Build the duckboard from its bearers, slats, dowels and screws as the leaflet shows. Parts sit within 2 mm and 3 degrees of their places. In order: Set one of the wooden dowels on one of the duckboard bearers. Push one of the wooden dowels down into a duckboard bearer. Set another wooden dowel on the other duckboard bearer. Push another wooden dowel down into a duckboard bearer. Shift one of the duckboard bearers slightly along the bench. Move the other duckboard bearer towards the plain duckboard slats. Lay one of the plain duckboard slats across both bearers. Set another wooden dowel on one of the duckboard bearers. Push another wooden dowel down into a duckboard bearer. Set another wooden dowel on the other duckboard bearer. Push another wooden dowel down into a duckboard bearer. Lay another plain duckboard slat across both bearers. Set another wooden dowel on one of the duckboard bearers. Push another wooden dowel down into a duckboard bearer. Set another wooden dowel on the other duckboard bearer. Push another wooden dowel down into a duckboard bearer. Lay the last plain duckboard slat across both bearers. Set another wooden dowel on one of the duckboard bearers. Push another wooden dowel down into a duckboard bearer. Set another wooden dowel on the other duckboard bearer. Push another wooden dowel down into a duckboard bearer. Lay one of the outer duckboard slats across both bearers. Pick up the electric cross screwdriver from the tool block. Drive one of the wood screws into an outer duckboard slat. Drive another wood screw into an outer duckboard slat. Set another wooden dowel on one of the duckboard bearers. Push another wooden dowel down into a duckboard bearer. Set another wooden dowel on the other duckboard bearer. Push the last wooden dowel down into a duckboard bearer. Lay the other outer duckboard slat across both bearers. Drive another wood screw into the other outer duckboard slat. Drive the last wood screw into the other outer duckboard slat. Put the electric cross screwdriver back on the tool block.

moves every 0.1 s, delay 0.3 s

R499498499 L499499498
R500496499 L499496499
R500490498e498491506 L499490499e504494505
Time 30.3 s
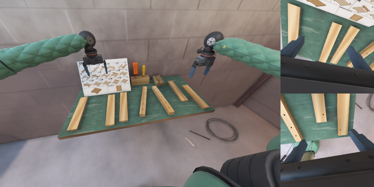C539 R602579398500600500596500529110e682550303 L425579403500600500596500529110e344539306 E483539

R499481498e498482505 L500481499e504485505
R499474498e497475506 L500474498e504478505
R499470498e497475507 L499471498e505477505
R499469499e497476507 L499470498e505477505
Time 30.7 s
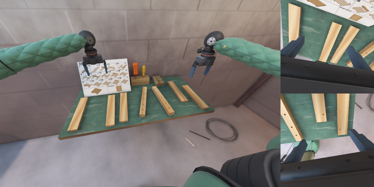C539 R602579398500600500596500529110e682550303 L425579403500600500596500529110e344539306 E483539

R499473499e497477507 L499473499e505479505
R500476499e497478506 L499476499e505480505
R500479499e497481506 L499480499e504483505
R499479499e497480506 L500480499e504484505
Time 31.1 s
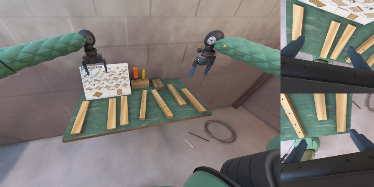C539 R602577398500600500596500529110e682550304 L425577403500600500596500529110e344538306 E483539

R499482498e498478505 L500482498e504483505
R499489498e498485505 L499490498e504490505
hold
hold
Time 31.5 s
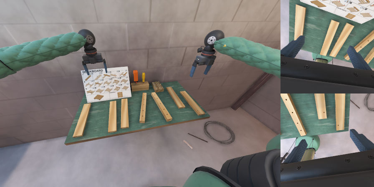C539 R602578398500600500596500529110e682550303 L425578403500600500596500529110e344539306 E483539

hold
hold
hold
B500498500
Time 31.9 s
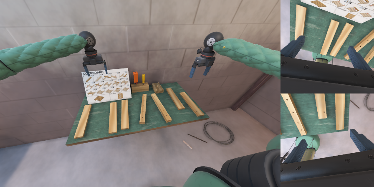C539 R602579398500600500596500529110e682550303 L425579403500600500596500529110e344539306 E483539

B500494501
B499489502
B499484502
B498479503
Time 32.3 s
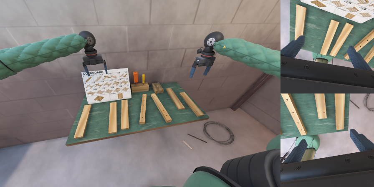C539 R602579398500600500596500529110e682550303 L425579403500600500596500529110e344539306 E483539

B498474504
B498469505
B498464505
B497461505
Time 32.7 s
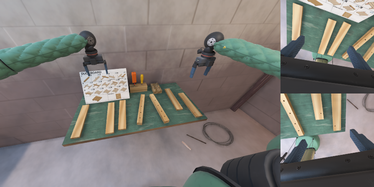C539 R602579398500600500596500529110e682550303 L425579403500600500596500529110e345539307 E483539

B497457506
B497453507
B497451507
B496447507
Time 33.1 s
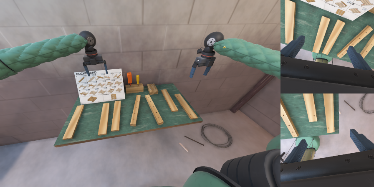C539 R602579398500600500596500529110e680550302 L425579403500600500596500529110e342539306 E483539

B496445508
B496444508
B497445508
B497444508
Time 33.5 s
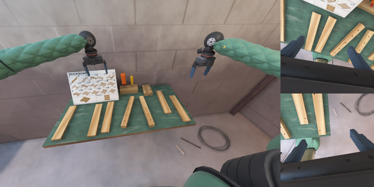C539 R602579398500600500596500529110e680550302 L425579403500600500596500529110e342539306 E483539

B496443508
B496444508
B496445508
B496447507
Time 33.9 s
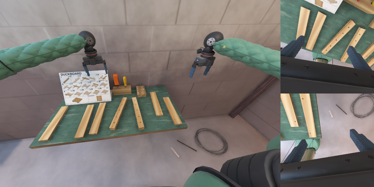C539 R602579398500600500596500529110e682550303 L424579403500600500596500529110e344539306 E483539

B497450506
B497453507
B497456507
B497458506
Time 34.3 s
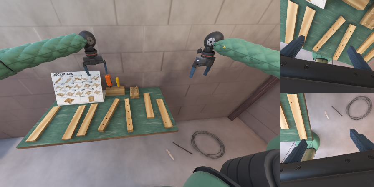C539 R601579398500600500596500529110e679550302 L424579403500600500596500529110e341539306 E483539

B498464505
B498467505
B498473504
B498477503
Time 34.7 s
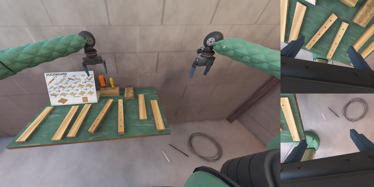C539 R601579398500600500596500529110e680550303 L424579403500600500596500529110e341539306 E483539

B499482502
B499488502
B499493501
hold
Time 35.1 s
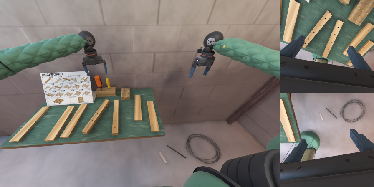C539 R601579398500600500596500529110e681550303 L424579403500600500596500529110e343539306 E483539

hold
hold
hold
hold
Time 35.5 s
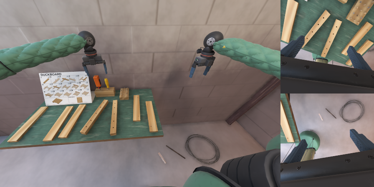C539 R601579398500600500596500529110e682550303 L424579403500600500596500529110e343539306 E483539

E507502
E529507
E560514
E587521
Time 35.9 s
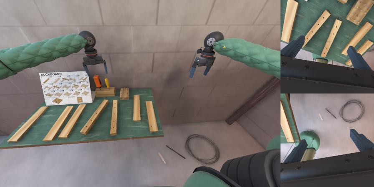C539 R604579397500600500596500528110e683550301 L427579404500600500596500528110e345539308 E484539

E596523
E581519
hold
hold
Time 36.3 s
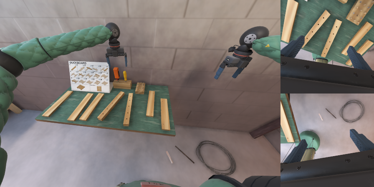C543 R653578355500600500600500495110e696549238 L488577420500600500600500495110e379537356 E503544

hold
hold
hold
hold
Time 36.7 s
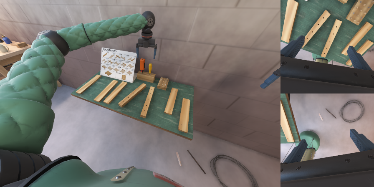C545 R668577335500600500598500482110e695548214 L512577420500600500598500482110e396537371 E510545

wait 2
R498498500
R496499503
R494500507
R492501511
R490502515
R488503518
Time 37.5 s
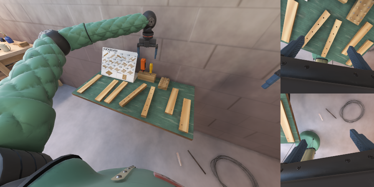C545 R667577336500600500598500482110e695548215 L513577420500600500598500482110e396537371 E511545

R486504520
R483505523
R480506527
R478507529e497496540
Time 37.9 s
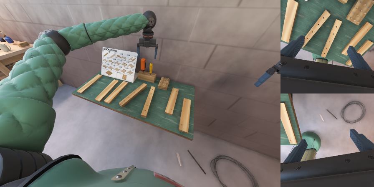C545 R663579344500600500598500482110e696547223 L513577420500600500598500482110e396537371 E511545

R474509532500500501500e496497543
R471509534e494498547
R469511535e492497549
R467511535
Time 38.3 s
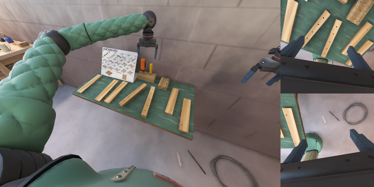C545 R655583354500600500598500482110e695546237 L513577420500600500598500482110e396537371 E511545

R465512535
R461514536500500500500
R460514535e484500552
R457515535e481499554
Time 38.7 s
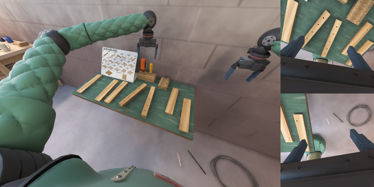C545 R641589371499600499598501482110e691545256 L513577420500600500598500482110e396537371 E511545

R454515534e479500553
R453516531e477503552
R453516530e475504551
R453516528e472502551
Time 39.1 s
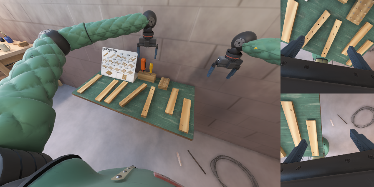C545 R626595385499600499598501482110e685545275 L513577420500600500598500482110e396537371 E511545

R451517526e471504549
R451516524e469505548
R451515522e468504546
R453516519e469505541
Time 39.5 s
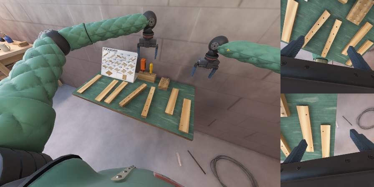C545 R606603397499600499598501482110e675545294 L513577419500600500598500482110e397536370 E511545

R454514517e468506540
R455515515501500499500e468508538
R459512513e470506533
R462513510e470507531
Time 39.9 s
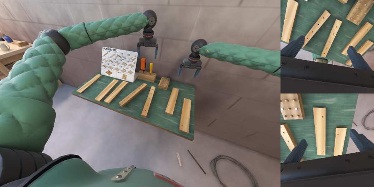C545 R584611407499600499598501482110e664545309 L513576419500600500598500482110e397536370 E511545

R465512509e472507527
R469508508e474504524
R471509506
R476505505
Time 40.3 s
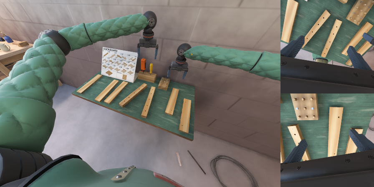C545 R568617412500600499598500482110e654546320 L513577419500600500598500482110e397536370 E511545

R481505502
R485504501
R489503501501500500500
R494501500e490503509
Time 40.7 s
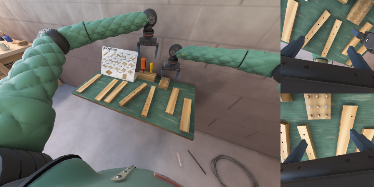C545 R559619415500600499598500482110e647546326 L513575419500600500598500482110e397536370 E511545

R498499499
hold
hold
hold
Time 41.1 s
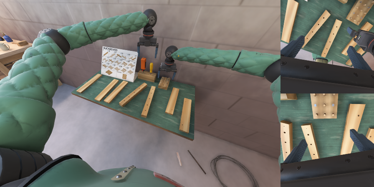C545 R555623415500600500598500482110e645548327 L513578419500600500598500482110e397536370 E511545

hold
hold
R500498498
R500497498
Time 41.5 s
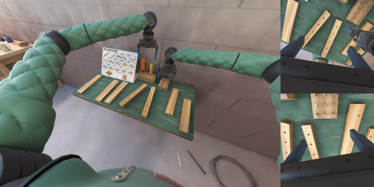C545 R555623415500600500598500482110e645548327 L513578419500600500598500482110e397537370 E511545

R500497498
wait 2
R501503502500500500460 L495502499500500500463
R501510505500500500460 L488506498500501500500
R502521510500500500460 L477512498
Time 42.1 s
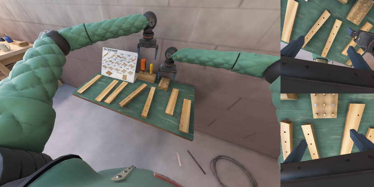C545 R555623415500600500598500482110e645548327 L513578419500600500598500482110e397537370 E511545

R502529515500500500460 L468518498500502500500
R503533518500500500460 L459524498500503500500
R502532517500500500462 L455527497500503500500e467516486
R502523510 L454527497500503500500
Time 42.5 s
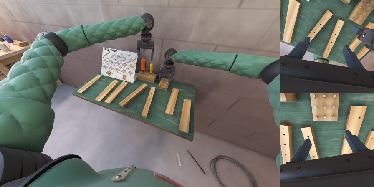C545 R556631420500600500598500482057e642553329 L505583419500600500598500480073e389540367 E511545

R501515503 L454528497500503500500
R501506500 L455527497500503500500
L454527497500502500500e471515482
L454528497500503500500e471512481
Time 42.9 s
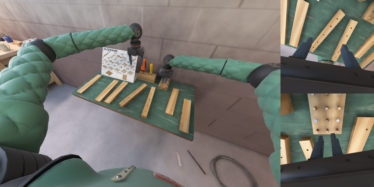C545 R557642424500600499598500482019e640559331 L488594418500600500597500476073e373546359 E511545

L454528498500503500500
L454528497500503500500
L454528497500503501500
L454527498500503501500
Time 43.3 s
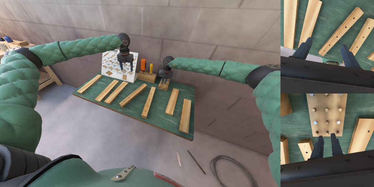C545 R557643425500600500598500482019e640559332 L467608417500600500596500472073e359551350 E511545

L455527498500503500500
L455527497e479508479
L454527497500502500500
L455526497501503500500
